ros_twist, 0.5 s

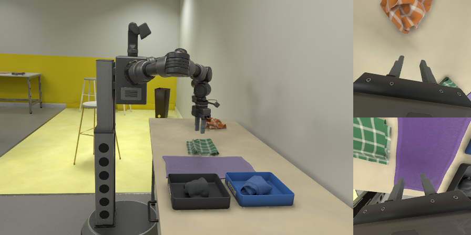R 399 -421 1003, 0 1 -100, 34 -94 -1, 43. L 549 215 970, 17 -1 -99, 44 -89 8, 43. Base. Camera 56 -1819 1385, 15 96 -22, 99 -14 5

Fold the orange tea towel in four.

right_twist: {linear: {x: 0.000, y: 0.000, z: 0.000}, angular: {x: 0.00, y: 0.00, z: 0.00}}
right_gripper: {position: 0.043}
left_twist: {linear: {x: 0.113, y: 0.051, z: -0.025}, angular: {x: -0.04, y: -0.24, z: 0.16}}
left_gripper: {position: 0.040}
cmd_vel: {linear: {x: 0.000, y: 0.000}, angular: {z: 0.000}}
